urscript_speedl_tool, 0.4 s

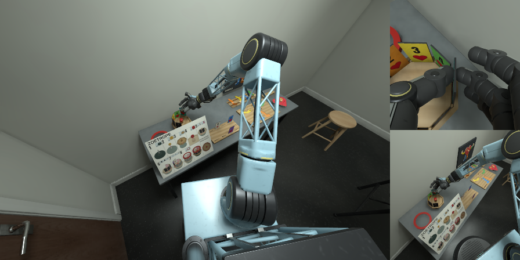R -103 762 781, -73 67 17, 24 1 97, 0, tips 0 -12 176, 30 26 178, 0 9 177, -30 26 178. Camera 918, 0 81 59, 100 0 0

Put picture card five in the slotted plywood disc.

speedl(in_tool([-0.012, -0.005, 0.011, 0.02, 0.00, -0.01]), a=5)
rq_move(255)
set_thumb([0.000, 0.000, 0.000])
set_index([0.000, 0.000, 0.000])
set_middle([0.000, 0.000, 0.000])
set_ring([0.000, 0.000, 0.000])
